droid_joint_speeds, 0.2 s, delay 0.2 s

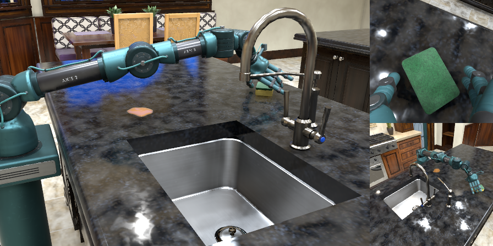R joints 15 71 17 -28 52 79, 947 -128 951, 62 14 -77, 36 -92 13, 110, tips 0 -65 144, 35 103 129, 12 63 147, -12 63 147, -35 102 130. Camera 88 -1238 1328, 39 85 -37, 91 -42 0

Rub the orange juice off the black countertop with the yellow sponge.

[0.00, 0.00, 0.00, 0.00, 0.00, 0.00, 0.21, 0.000, 0.042, 0.001, 0.000, 0.000, 0.000, 0.000, -0.028, 0.001, 0.000, -0.032, 0.000, 0.000, 0.000, 0.000]
